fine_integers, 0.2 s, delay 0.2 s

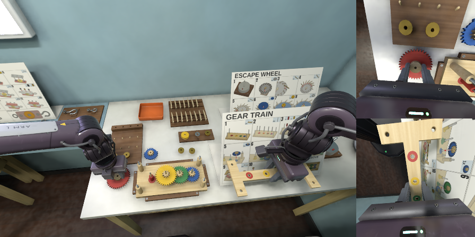R 319 -334 143, -1 0 -100, 100 0 -1, 29. L 414 207 22, 0 0 -100, 0 -100 0, 30. Base. Head -6 49. Camera 133 -9 666, 65 -7 -75, -10 -99 0
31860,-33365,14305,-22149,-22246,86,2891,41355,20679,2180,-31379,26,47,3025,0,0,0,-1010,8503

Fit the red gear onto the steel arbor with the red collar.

31824,-33331,14358,-22146,-22244,72,1913,40949,18429,10832,-31396,26,-75,2025,6,9,0,-1016,8502
